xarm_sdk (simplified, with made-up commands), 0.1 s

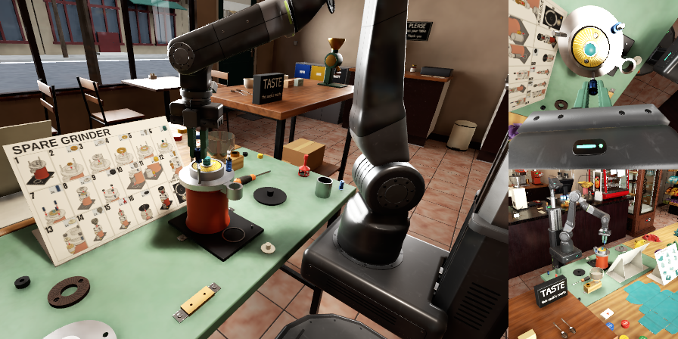R 442 205 255, 0 0 -100, -86 -51 0, 15. Base. Camera -53 606 515, 56 -71 -43, -77 -64 5
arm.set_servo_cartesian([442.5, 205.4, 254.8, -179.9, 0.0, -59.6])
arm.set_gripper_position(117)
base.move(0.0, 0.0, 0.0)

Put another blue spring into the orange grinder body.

arm.set_servo_cartesian([442.3, 205.3, 244.2, -179.9, 0.0, -59.6])
arm.set_gripper_position(1)
base.move(-0.2, -0.1, 0.0)
